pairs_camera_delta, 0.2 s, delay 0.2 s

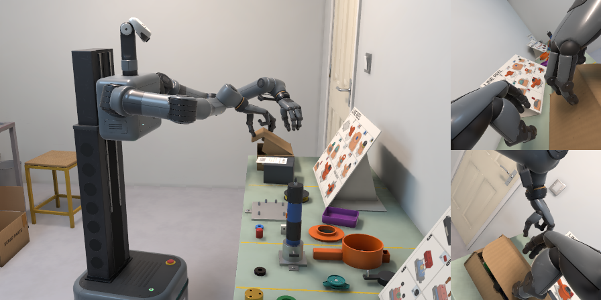R 155 -81 1890, 27 93 24, 93 -31 18, 60, tips 17 9 124, 27 85 125, 6 85 125, -13 40 67. L 285 -97 1917, 17 99 2, -40 5 92, 36, tips 16 -21 123, 26 -73 125, 6 -73 125, -13 -40 67. Base. Camera 582, 0 -96 -27

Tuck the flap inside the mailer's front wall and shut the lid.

R: position x=+1 y=+1 z=+0 rotation rx=+0.1 ry=+0.0 rz=-0.1 grip=-2 thumb thumb_x=+1 thumb_y=+2 thumb_z=+0 index index_x=+0 index_y=+0 index_z=+0 middle middle_x=+0 middle_y=+1 middle_z=+0 ring ring_x=+0 ring_y=+1 ring_z=+0 | L: position x=+32 y=+32 z=-30 rotation rx=+7.0 ry=+15.5 rz=+1.5 grip=-1 thumb thumb_x=+0 thumb_y=+0 thumb_z=+1 index index_x=+0 index_y=+0 index_z=+0 middle middle_x=+0 middle_y=+0 middle_z=+0 ring ring_x=+0 ring_y=+0 ring_z=+0 | base forward=+0 left=+0 turn_left=+0.0
